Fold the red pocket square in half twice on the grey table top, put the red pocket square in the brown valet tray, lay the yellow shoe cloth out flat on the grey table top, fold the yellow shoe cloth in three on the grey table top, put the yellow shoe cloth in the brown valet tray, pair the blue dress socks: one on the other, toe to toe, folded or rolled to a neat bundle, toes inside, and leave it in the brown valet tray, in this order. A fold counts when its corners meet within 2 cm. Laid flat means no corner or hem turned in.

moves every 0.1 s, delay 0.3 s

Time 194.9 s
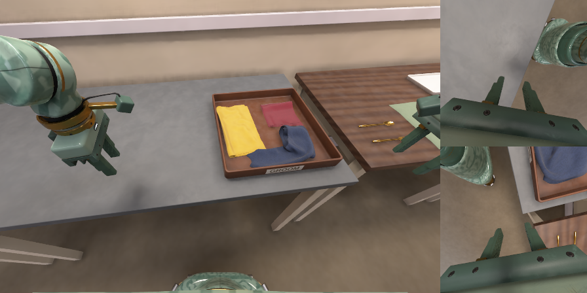C552 R602577303500600500490500600049e639532239 L438580301500600500522500402040e375521268 E500552

R471519535501510500505
R470519536501511500500
R470520536501511501500
R471520535501511501500
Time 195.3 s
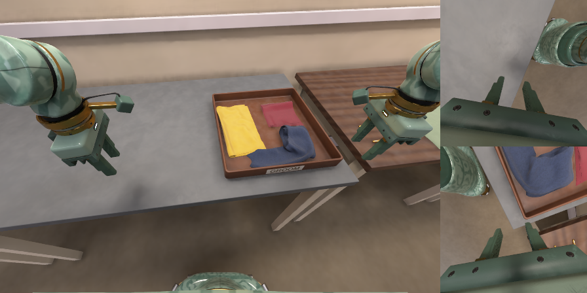C552 R590585318500600499506501600054e633527258 L438580301500600500522500402040e375521267 E500552

R473518532501510500500
R482511521501506500500
R493503508502502500503
hold
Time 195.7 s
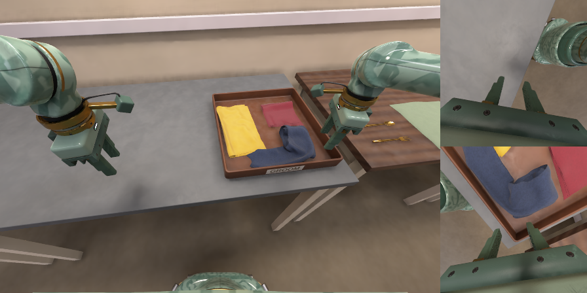C552 R577594333500600499522501598054e623528275 L438580301500600500522500402040e375521267 E500552

hold
hold
hold
hold
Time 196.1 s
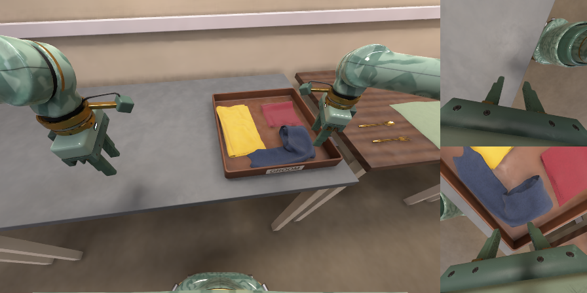C552 R574596336500600500525500597057e619529281 L438580301500600500522500402040e375521267 E500552

R494520497500503500494
R488540495500506500489
R486547494500506500500e492518509
R488541495500505500489
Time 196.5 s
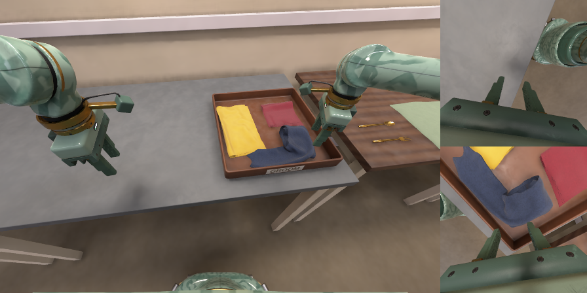C552 R574596336500600501526499597057e619529281 L438580301500600500522500402040e375521267 E500552

R493524498
R498508501500501501490
R500502501500500501490
R501503501500500500490
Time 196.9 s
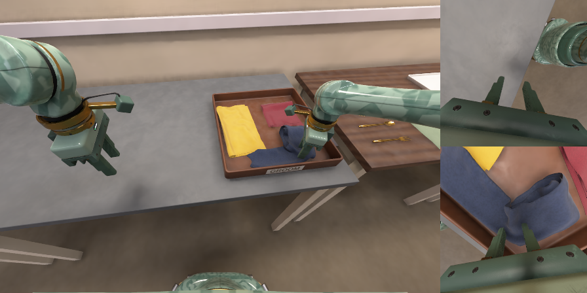C552 R569615334501600500533500594035e616536284 L438580301500600500522500402040e375521267 E500552

R501502502500500500490
R501502502499500500493
R502502503499500500493
hold
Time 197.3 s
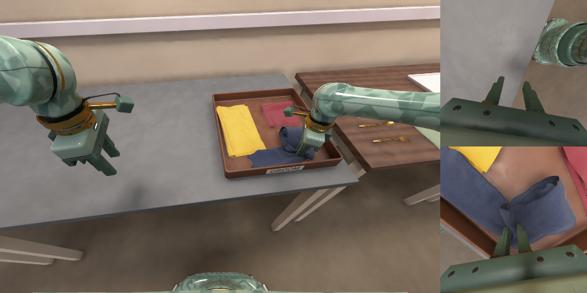C552 R569615335500600501534499594015e615537285 L438580301500600500522500402040e375521267 E500552

R501502501500500500500
hold
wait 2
R501491501
R501480501
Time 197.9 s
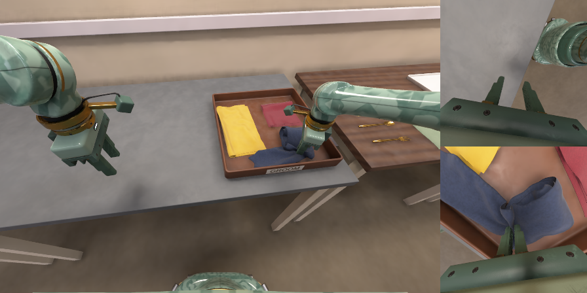C552 R569615337500600500534500594006e615537285 L438580301500600500522500402040e375521267 E500552

R500474501
R500473501
R500474501
R500476501
